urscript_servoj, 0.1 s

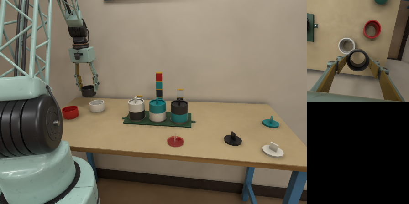R joints -5 33 106 0 40 18, 767 62 914, 1 0 -100, 22 97 1, 87. Torso joints 33. Base. Camera -392 -301 1289, 92 -3 -39, -5 -100 -3
servoj([-0.0823, 0.5819, 1.8501, 0.0040, 0.6966, 0.3058])
rq_move(129)
set_torso([0.033])
set_base([0.000, 0.000, 0.0000])

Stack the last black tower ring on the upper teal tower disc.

servoj([-0.0259, 0.5379, 1.8900, -0.0039, 0.7114, 0.2570])
rq_move(143)
set_base([0.000, 0.000, 0.0001])
